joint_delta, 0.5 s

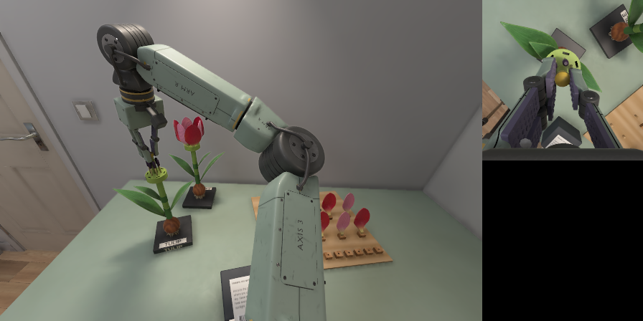R joints 5 113 -62 85 -73 106 -156, 600 365 357, 11 20 -97, 90 -43 2, 15. Torso joints 618. Base. Head 14 31. Camera 243 21 590, 83 21 -52, 24 -97 0

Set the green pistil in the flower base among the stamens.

R502498499504499497501512 B500500500 E499500
